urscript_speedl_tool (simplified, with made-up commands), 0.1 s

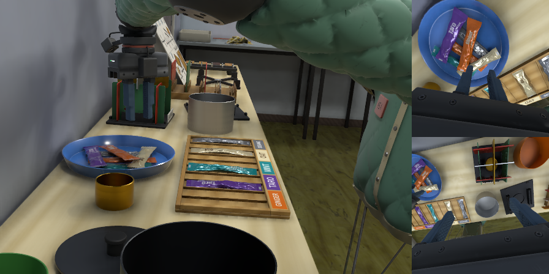R -86 18 1205, 0 100 0, -4 0 100, 110. L -120 229 934, 5 100 -5, 78 0 63, 29. Camera 328, 2 28 96, 100 -6 0

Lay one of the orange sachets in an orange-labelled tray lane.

right: speedl(in_tool([0.000, 0.001, 0.000, 0.00, 0.00, 0.00]), a=5)
right: rq_move(0)
left: speedl(in_tool([0.001, -0.082, 0.015, 0.05, -0.01, 0.18]), a=5)
left: rq_move(187)
